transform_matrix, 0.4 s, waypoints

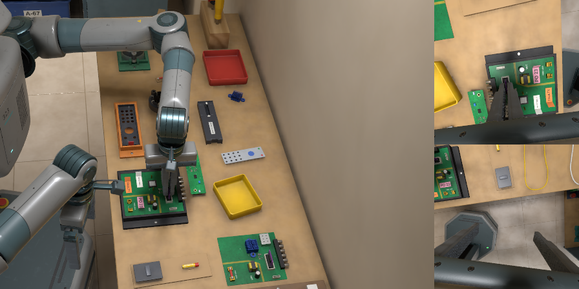R 393 -343 951, 0 0 -100, 0 -100 0, 128. L 553 -74 834, 0 0 -100, -96 -29 0, 6. Camera 670 -1150 2207, 0 68 -73, 99 11 10
right matrix: 1.000 0.001 -0.001 0.393 0.001 -1.000 0.001 -0.343 -0.001 -0.001 -1.000 0.951; gripper: 0.128
left matrix: 0.286 -0.958 0.002 0.553 -0.958 -0.286 -0.004 -0.074 0.004 -0.001 -1.000 0.834; gripper: 0.006

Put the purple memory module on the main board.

right matrix: 1.000 0.001 -0.001 0.394 0.001 -1.000 0.000 -0.343 -0.001 0.000 -1.000 0.951
left matrix: 0.286 -0.958 -0.004 0.553 -0.958 -0.286 -0.002 -0.074 0.001 0.004 -1.000 0.818; gripper: 0.000
